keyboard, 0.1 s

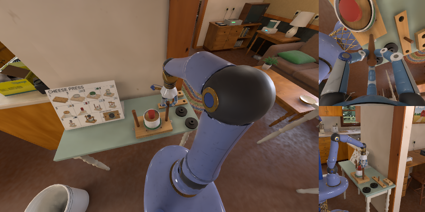R 51 497 424, 0 100 1, 70 -1 71, 15, tips 0 -15 146, 13 7 146, -14 8 146. Base. Camera 716, 0 77 64, 100 0 0

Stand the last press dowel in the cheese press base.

-
